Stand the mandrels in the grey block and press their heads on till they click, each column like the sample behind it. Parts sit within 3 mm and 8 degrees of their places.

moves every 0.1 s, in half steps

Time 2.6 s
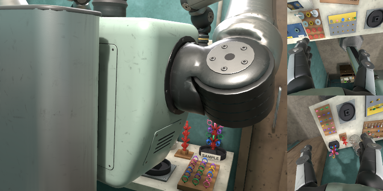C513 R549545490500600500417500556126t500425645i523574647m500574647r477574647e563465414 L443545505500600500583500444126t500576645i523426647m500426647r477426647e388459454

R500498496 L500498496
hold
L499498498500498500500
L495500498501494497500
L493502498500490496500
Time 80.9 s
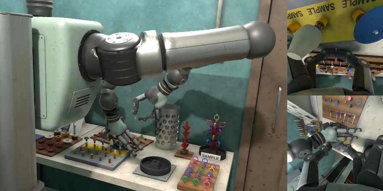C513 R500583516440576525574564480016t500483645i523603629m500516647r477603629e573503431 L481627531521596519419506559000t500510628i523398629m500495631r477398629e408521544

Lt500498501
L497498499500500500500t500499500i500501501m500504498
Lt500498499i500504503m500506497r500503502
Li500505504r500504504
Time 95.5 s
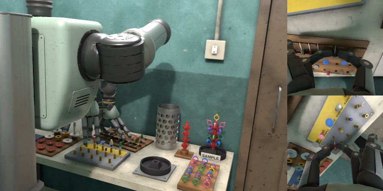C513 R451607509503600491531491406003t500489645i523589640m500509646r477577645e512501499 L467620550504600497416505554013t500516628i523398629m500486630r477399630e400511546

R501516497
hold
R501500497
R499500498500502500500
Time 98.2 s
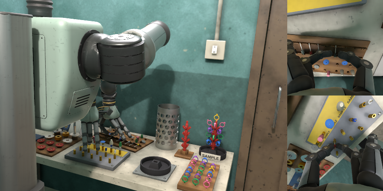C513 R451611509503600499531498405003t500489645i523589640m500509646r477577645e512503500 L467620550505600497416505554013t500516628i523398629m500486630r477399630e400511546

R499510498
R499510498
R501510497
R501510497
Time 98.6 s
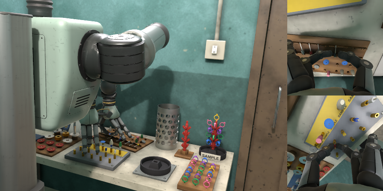C513 R451614509503600499531498405003t500489645i523589640m500509646r477577645e511505500 L467620550505600497416505554013t500516628i523398629m500486630r477399630e400511546

hold
R499502498
hold
hold
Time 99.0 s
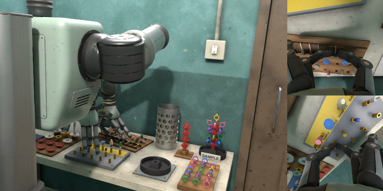C513 R451615509503600499531498405003t500489645i523589640m500509646r477577645e511506500 L467620550505600497416505554013t500516628i523398629m500486630r477399630e400511546

hold
Rt500510496m500485493 L499506498501498502500
Rm500484493 L499512498
L501516497500498500500
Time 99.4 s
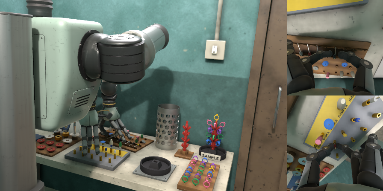C513 R451615509503600499531498405002t500489644i523589640m500509647r477577645e511506500 L467622550504600497415505553013t500516628i523398629m500486630r477399630e400512546

L501514497
L499510498
L499504498
hold
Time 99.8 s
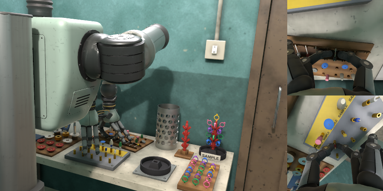C513 R451615509503600499531498405002t500489644i523589640m500509647r477577645e511506500 L467624550504600497415505553013t500516628i523398629m500486630r477398630e400514546

Lr500498498
Rt500505498m500492497 Lt500497500m500503500r500499499
Rt500501500m500499500 Lt500495500m500505500
Rt500499500m500501500
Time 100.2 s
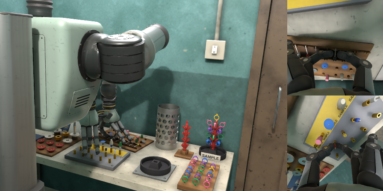C513 R451615509503600499531498405004t500489645i523589640m500510647r477577645e511506500 L467624550504600497415505553007t500513629i523398629m500489631r477398630e400514546

Rt500499500 Lt500496500m500505500
Rt500499499m500500499 Lt500497500m500505500
Rt500499499m500501499 Lt500497500m500505500
Rt500495500i500501499m500505500r500502499 Lt500496500m500504500
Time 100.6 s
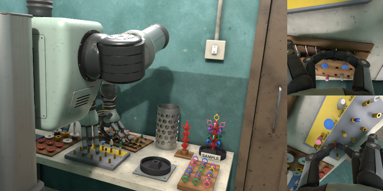C513 R451615509503600499531498405007t500487644i523589640m500512647r477578645e511506500 L467624550504600497415505553000t500510629i523398629m500494631r477398630e400514546

Rt500493500i500507495m500506499r500512494 L499500498t500496500
Rt500495501i500509493m500504500r500517491 Lt500500499m500502499
Rt500498500i500508494r500516490 Lt500499498i500503503m500506496r500501501
Ri500504497r500512491 Li500504504r500503503
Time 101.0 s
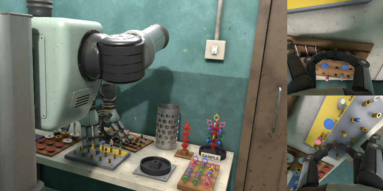C513 R451615509503600499531498405017t500482645i523594637m500516646r477594636e511506500 L467624550504600497415505553000t500509628i523399630m500495630r477398630e400514546

Ri500504497r500509493 Lt500498499i500505504r500504504
Ri500504497r500507494 Li500506505m500504498r500505504
Ri500504496
Ri500504496r500501499 Li500505504
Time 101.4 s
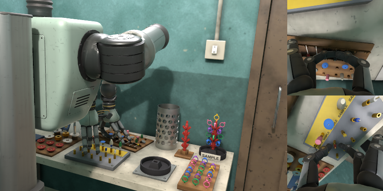C513 R451615509503600499531498405016t500482645i523597634m500516647r477599632e511506500 L467624550505600497415506553000t500509628i523404635m500496630r477401632e400514546

R501496497r500504496 L499500498t500498499
R501482497503498501500r500504496 L497490499
R502466499505494502500r500504496 L491478499503504503500e499476498
R511456502512484504500r500503498 L478472504508512499500
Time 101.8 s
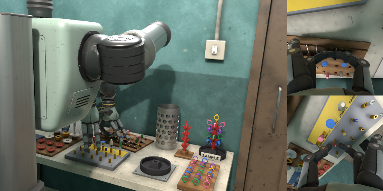C513 R451610509502600502534501406016t500482645i523596635m500516647r477600632e512503499 L466621551505600498417505555000t500509628i523407637m500496630r477406636e399512546

R524450506519474506500r500502498 L460470509511520496500
R539442513526462512500r500503497 L440470510515532490500
R555438520530454517500 L424466509520544484500
R565436525531450520500r500501499e639472409 L420464503520550480500
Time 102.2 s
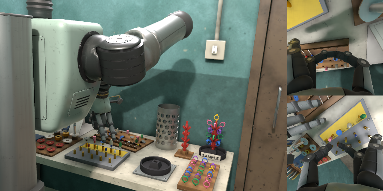C513 R461597513489597520559523423016t500482645i523596635m500516647r477603629e530494490 L452615553515598508435504576000t500509628i523407637m500496630r477407637e382504548

R568440526530450523500 L424464497519554478500e350494488
R566446528529450525500 L434466491516554475500e339518476
R563456530526450529500 L446468486513554473500e342538462
R553464531522450530500 L459468483513554472500e362538452
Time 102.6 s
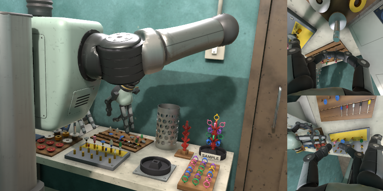C513 R474586520460587530575550457016t500482645i523596635m500516647r477602629e559497462 L439607551538592509472502596000t500509628i523407637m500496630r477407637e348507542

R541476529517454528500 L474470478509554469500e391528449
R521492522513466523500 L498472471506552470500
R501506515508478516500 L519472465502550471500
R491516510504488509500 L545476455498546473500
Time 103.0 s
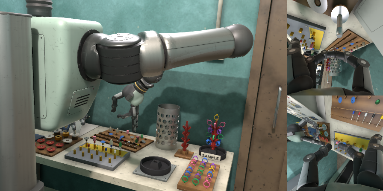C513 R477585525441577525574564479016t500482645i523596635m500516647r477602629e567505451 L440601544559581493511501599000t500509628i523407637m500496630r477407637e331512534

R485518506 L570478448497542475500
R488512502 L588482445497534482500e559504537
L595484447497526486500e576502542
L585490455498516490500e571504535
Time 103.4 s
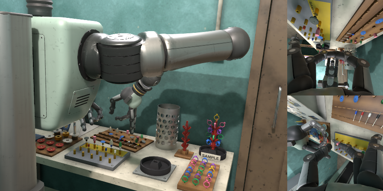C513 R475587526440576525574565480016t500482645i523596635m500516647r477602629e566507454 L460597533565572477534500594000t500509628i523407637m500496630r477407637e342513540

L568492464497510493500
L538494477
hold
hold
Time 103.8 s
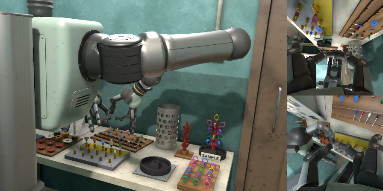C513 R475587526440576525574565480016t500482645i523596635m500516647r477602629e566507454 L467596529566571474537500593000t500509628i523407637m500496630r477407637e350514544

hold
hold
L500500500
R497502499
R490508502499500498500
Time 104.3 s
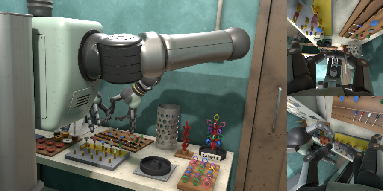C513 R475587526440576525574565480016t500482645i523596635m500516647r477602629e566507454 L467597529566571474537500593000t500509628i523407637m500496630r477407637e350514544

R484514504
R482516505
R484516504
R490510502502500499500
